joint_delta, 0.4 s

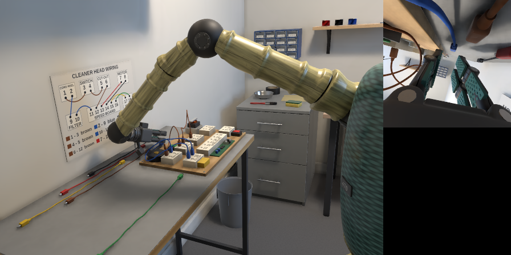R joints 121 8 -9 77 -58 -85 -42, 761 -575 47, -49 -79 -37, 85 -52 -1, 30. Torso joints 476. Camera 500 701 499, 9 -95 -31, -100 -7 -6

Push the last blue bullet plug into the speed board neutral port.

R460489489470506471507493
